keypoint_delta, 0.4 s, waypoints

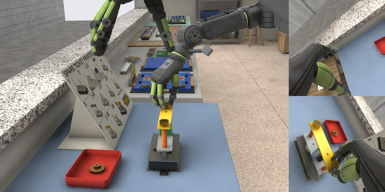R 58 362 963, 0 100 1, -84 1 -54, 15, tips 14 31 124, 25 61 125, 6 62 125, -10 42 56, -22 42 51. L -19 103 554, 0 100 0, 100 0 -5, 96, tips 15 12 123, 21 -106 124, 4 -106 125, -13 -107 122, -28 -104 102. Base. Camera 513, -1 33 94, 100 3 0

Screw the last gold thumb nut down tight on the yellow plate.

R500499500491501480509501517t506532486i495483493m500485493r500502499l500500500 L499500500501500500501501500 B500500500
